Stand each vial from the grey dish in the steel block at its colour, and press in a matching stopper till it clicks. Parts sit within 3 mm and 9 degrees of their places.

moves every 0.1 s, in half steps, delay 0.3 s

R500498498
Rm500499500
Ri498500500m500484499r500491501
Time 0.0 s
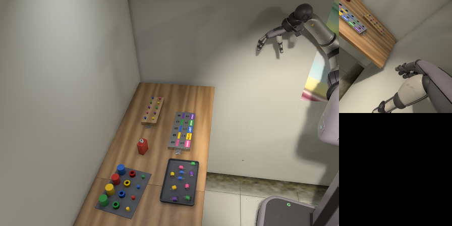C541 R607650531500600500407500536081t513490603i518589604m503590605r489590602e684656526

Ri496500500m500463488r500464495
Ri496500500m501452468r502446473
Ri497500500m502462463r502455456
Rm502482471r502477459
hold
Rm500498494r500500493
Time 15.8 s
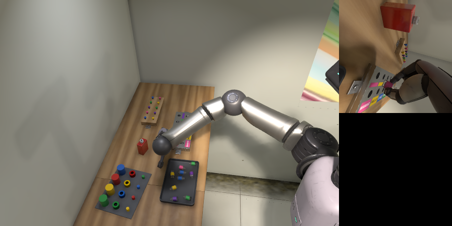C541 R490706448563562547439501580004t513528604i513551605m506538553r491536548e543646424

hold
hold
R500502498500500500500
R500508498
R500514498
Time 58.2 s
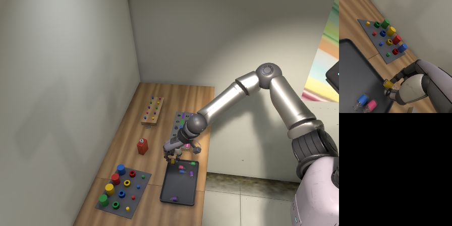C541 R491704420500600497400500506004t513527604i513551605m506537557r492535550e577626443

R501490565548510496500
R501494565548510494500e479488487
R501496565548510494500e475490486
R501500565547512492500
R501500565545512492500
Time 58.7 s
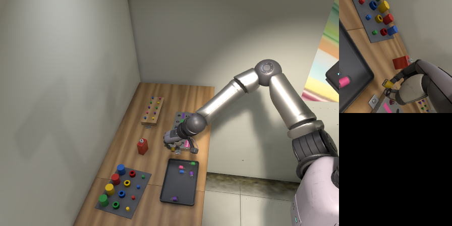C541 R491702434505595530401500514004t513527604i513551605m506537557r492535550e574621440

R501504565545512492500
R501508565547512490500
R501512565547512490500
R501518563547512490500
R502526557545510488500
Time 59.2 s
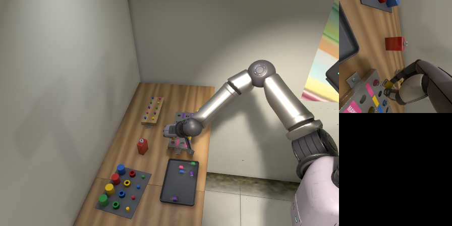C541 R492702449514581558403500523004t513527604i513551605m506537557r492535550e566620436

R500532545541508489500
R501526528529506493500
R500516512
hold
hold
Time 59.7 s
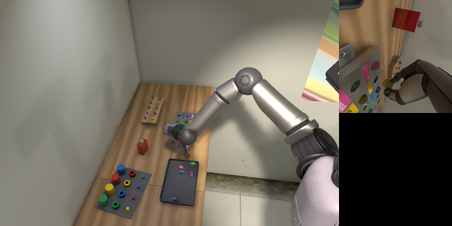C541 R492707461524559577404501529004t513527604i513551605m506537557r492535550e555624430

hold
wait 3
R502496498
hold
hold
hold
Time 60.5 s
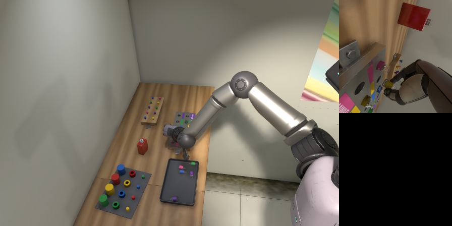C541 R492707461525557578405500530004t513527604i513551605m506537557r492535550e554625429

R502504498
R502510500
R502516500
R502516498
R502516498
R501514496
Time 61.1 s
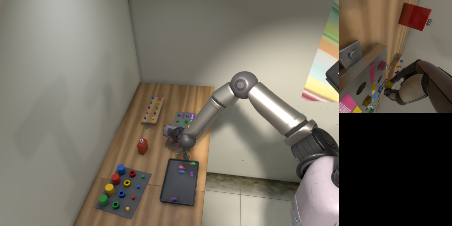C541 R492709462525557578405500530004t513527604i513551605m506537557r492535550e553626429

hold
R499504496
hold
hold
R502498498
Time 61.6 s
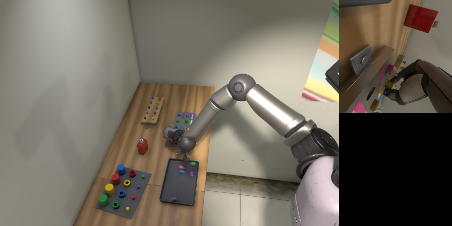C541 R492711461525557578405500530004t513527604i513551605m506537557r492535550e552628429

hold
R502498498t500502500i500498500
R501500496t499500500i500499500
Rt500498500i500502500
Rt500497500i500503500
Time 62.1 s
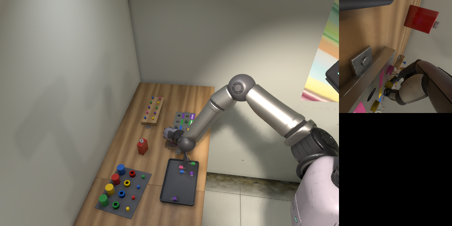C541 R492712461525557578405500530004t513527604i513551605m506537557r492535550e552628429

R502496498t500496500i500504500
R502494498t500497500m500500501r500500501
R502484500i500503500m500500502r500499503e512494508
R502468500500498500500t500499500r500499504
R507456484498494500500t500499500m500500502r500499504
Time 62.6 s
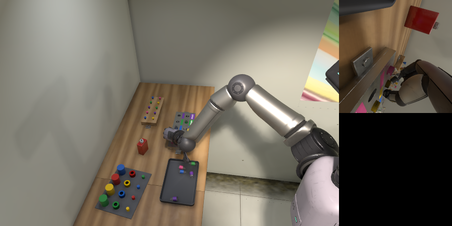C541 R492712461525557578405500530010t512523604i513555605m506537557r492535550e552628429

R515450459498488500500m500500502
R527458422496484501500i499501500
R536468392496478501500m500500502
R542480373494476501500i500501500e517468493
R547490364494474501500m499500502e508474488
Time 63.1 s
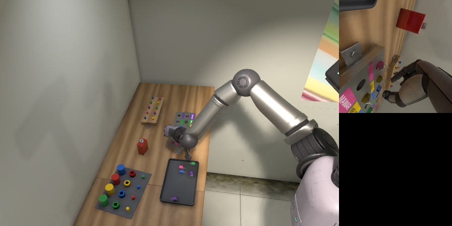C541 R494705456520558579403500525012t512522604i513557605m506536560r492534555e556622430

R547496362494474501500e497482484
R547500362494474499500e484486477
R545506364494476499500
R544512370494476499500
R539520389494480499500
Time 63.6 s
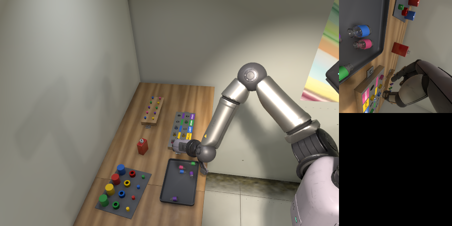C541 R502702430506561579400500507013t512522604i513558605m505536562r492534555e558616427

R531530413496482499500
R520530442496488501500
R511522468498492500500
hold
hold
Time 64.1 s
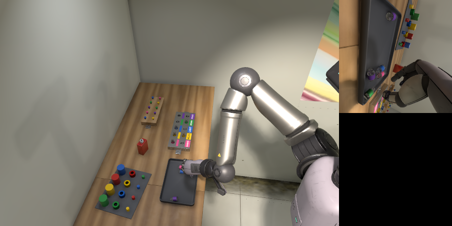C541 R509707408495564577400500493013t512522604i513558605m505536562r492534555e550618420

hold
R514502501501500492500
R527506505501500484500
R538514507502500477500
R538520507502500477500
R527526505503500483500
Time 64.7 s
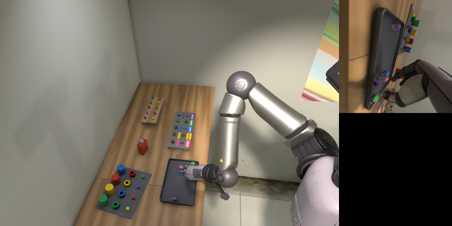C541 R510708407495565576400502492013t512522604i513558605m505536562r492534555e549618420

R514524501
R502516500
R491508497
R487502498
R485498497e501504504
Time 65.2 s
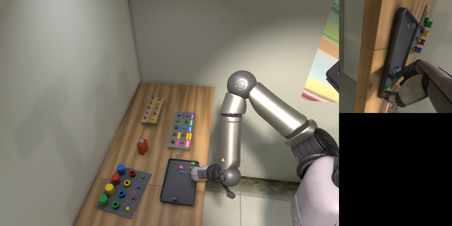C541 R516713408502564577401514492013t512522604i513558605m505536562r492534555e548620420

R489490498
R491482497499500504500
R483476495498500511500
R474474490499500516500
R463478488500500520500
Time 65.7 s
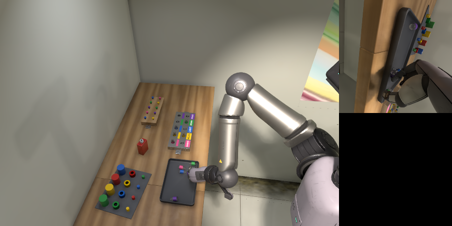C541 R513713408503564577401514492013t512522604i513558605m505536562r492534555e548620420

R461482489500500520500
R470488491499500514500
hold
hold
hold
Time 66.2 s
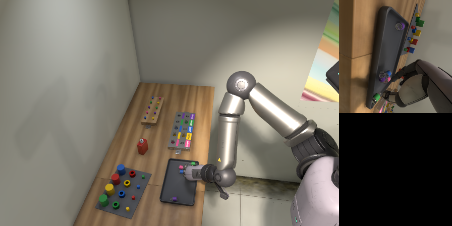C541 R507709407495564577400503492013t512522604i513558605m505536562r492534555e548619419

hold
R504518497500496502500t501501500i500498500
R504534497500492502500t501505499i501494499m500500498r500500499
R504544499500490500500t501501500i500499500m501500500r500500501
R502538500t500505499i500495499m500500499r500500499
R502526498500496500500t500499500i499500500m500500501r500500501
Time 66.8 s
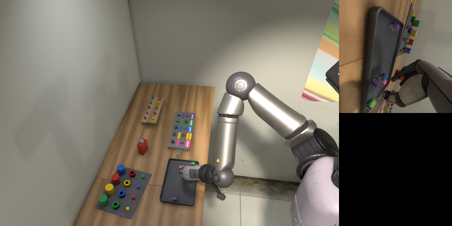C541 R506709407493565576400500491012t513522604i513557605m505536562r492534555e547621419

Rt500503499i500496499m500500499r500500499
Rt499498501i499501501m500500501r500500501
Rt500501500i500498500r499500500
Rt500504500i500496499m500500498r500500498
Rt500499501i500501500m500500501r500500501
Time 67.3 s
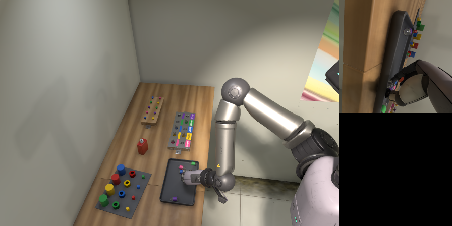C541 R506716407490564576401500487007t513525603i513553604m505536561r492534555e544624418

Rt500502501i500497501r500500501
Rt500501500i500499500r500500501
Rt501507498i501492498m500501499r500500499
Rt501512496i502488496m500500497r500500497
hold
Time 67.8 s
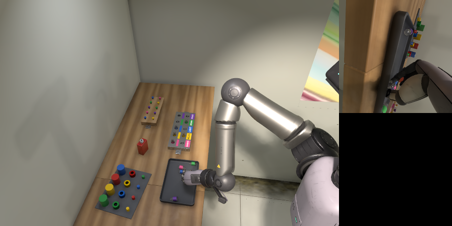C541 R506716407490564576401500487006t513526605i513552606m505536562r492534555e544624418

Rm500500497
Rm500500497r500500498
Rr500500498
Rm500500497r500500498
hold
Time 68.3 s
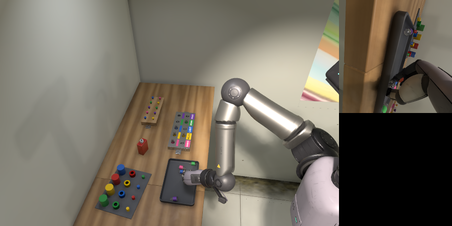C541 R506716407490565576401500487003t513527604i513550605m505537558r491534552e544624418

R502496498t500510497i501491497m500500497r500500498
R502480498t500509498i501492497
R500460502496502501500t500508498m500500498r500501498
R497442515486510499500i501493498m500501498r500501498
R495432531475520498500t501507498e579454555
R493438554465528498500i501494498r500501499e600464574
R490450571461530499500e607482578
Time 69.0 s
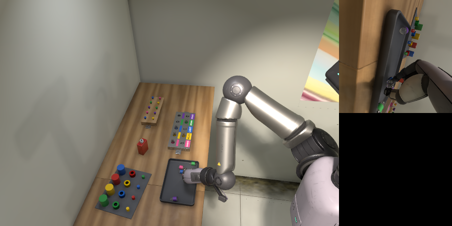C541 R506711407491566574401500488004t513527604i513550605m506537554r491535548e548620420

R488460581460530501500r500501500
R489466585460528503500
R489470589458528505500
R490472591460530505500m500500501
R490476593461530507500
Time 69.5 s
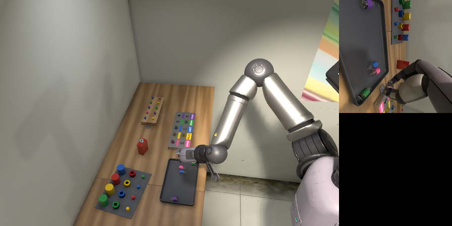C541 R505702421504583555400500508004t513527604i513550605m506538553r491536547e569616435

R490480593461530509500
R492486593461530511500
R492488595462530513500e561550532
R492492595462530515500e552554527
R492494595462530517500e545556525
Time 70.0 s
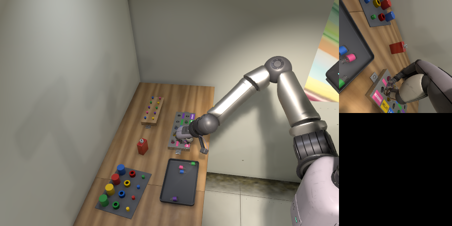C541 R503698439508596528404500529004t513527604i513550605m506538554r491536548e586622444

R492498595464530516500e538554520
R494500594465530518500e529550515
R494504594467530520500e522548512
R494506594467530522500
R496508592468530524500
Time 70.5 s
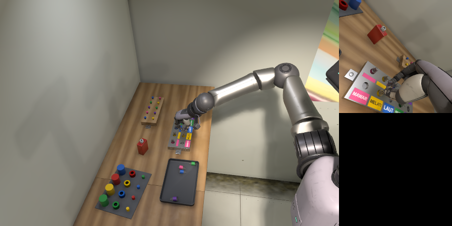C541 R501697457500600500412500548004t513527604i513550605m506538554r491536548e594633448

R496512592468530524500
R496516590470530526500
R496518590470530528500
R496522590473530529500
R497524588473530531500
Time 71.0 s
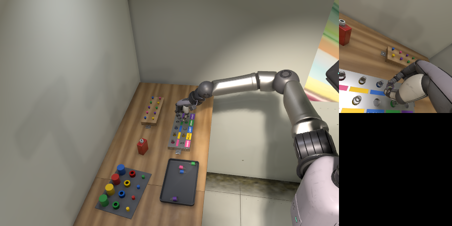C541 R500699476482596479424500565004t513527604i513550605m506538554r491536548e596640450

R498532578477528530500
R499536561479526528500
R501530538487520519500
hold
R501504504
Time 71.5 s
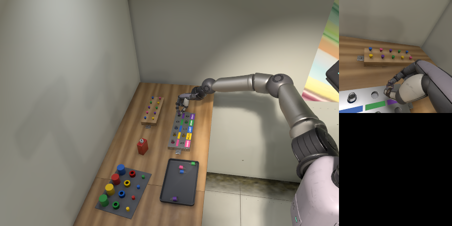C541 R498705492458585468439500579004t513527604i513550605m506538554r491536548e591645450

hold
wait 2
R500504498
R500508498
R500512498
R502514498
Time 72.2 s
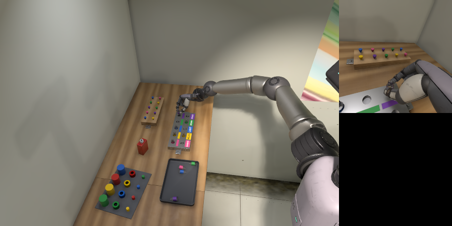C541 R498707495453582468443500582004t513527604i513550605m506538554r491536548e590646450

R502514498
R502514498
hold
hold
hold
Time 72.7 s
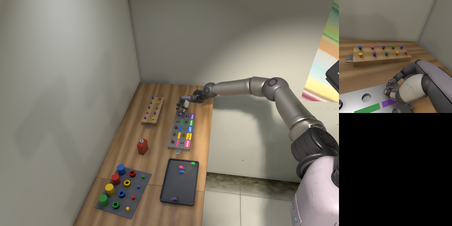C541 R498710495453582468443500582004t513527604i513550605m506538554r491536548e589647450

hold
R502502498t500503499i500497499
R502506498t501500500i500499500
Rt500498500i500501500
R502500498t500497500i500503500
R502494498t500496500i500504500
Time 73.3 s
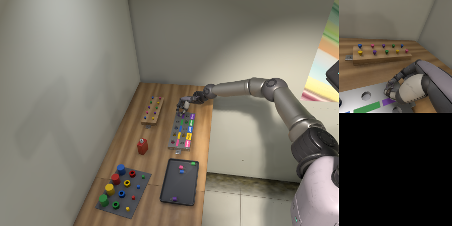C541 R498711495453582468443500582005t513527604i513551605m506538554r491536548e589648450

R499488496i500504500
R499472496t500497500m500500502r500499502
R499458492501502496500i500502500m500499505r500499504
R497454472506506489500i500502500m500500505r500499504e518464499
R495458450511508484500m500500503r500499505
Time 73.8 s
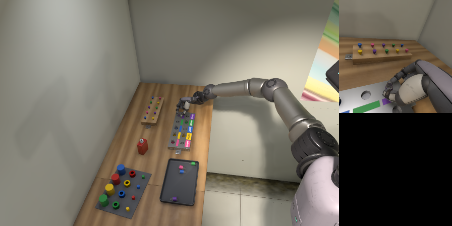C541 R499711495453582468443500582010t513523604i513555605m506538554r491536548e589648450

R491466428515510479500m500500502r500499504
R492474412516514477500m500500502e469392475
R494480397517516473500r500500502e450378460
R498486385519518468500m500500502
R495488371520520464500
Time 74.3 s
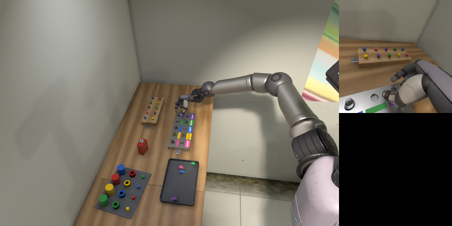C541 R497704487460588474446500584013t513522604i513558605m506537559r492534554e589635448

R492490361520522462500m500500502
R487492356520522462500
R486496354519520460500
R486498354517520458500e393462411
R486498354515520457500e394478407
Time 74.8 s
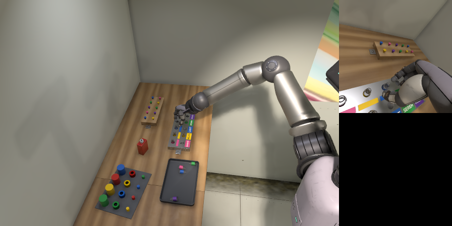C541 R496702464479597490458500591013t513522604i513558605m506537562r492534555e575615437

R486500354515520457500e398494404
R488500354512520455500e401506402
R488502354510520455500e405520399
R488504354510520455500e409534398
R486506354508520456500e415548397
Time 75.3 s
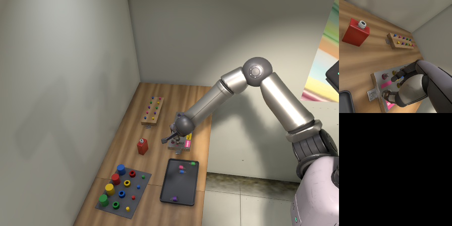C541 R494701435508600503471499596013t513522604i513558605m506537562r492534555e554610418

R486508354508520456500e421562396
R487512356506520456500
R490514362504520457500
R491516370503518459500
R493520392502516463500
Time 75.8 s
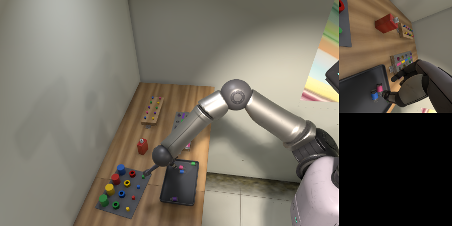C541 R492702407539592506485500599013t513522604i513558605m506537562r492534555e536620397

R495528416501514469500
R497524448
R499516472
R500504490500502498500
R502500498
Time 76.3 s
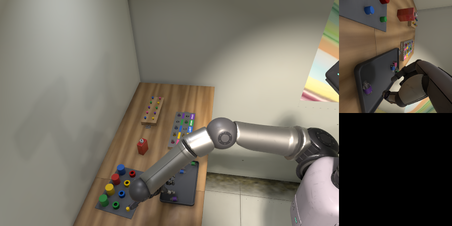C541 R490706384562578502497500600013t513522604i513558605m506537562r492534555e528639380

hold
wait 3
R502498502
hold
hold
hold
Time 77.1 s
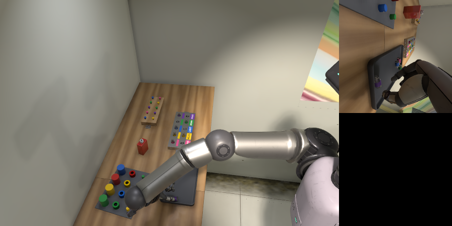C541 R490708382564577501498500600013t513522604i513558605m506537562r492534555e528641379

hold
R504500487492500499500
R506504475484500499500
R508512466478500500500
R508518466478500500500
R506522475484500501500
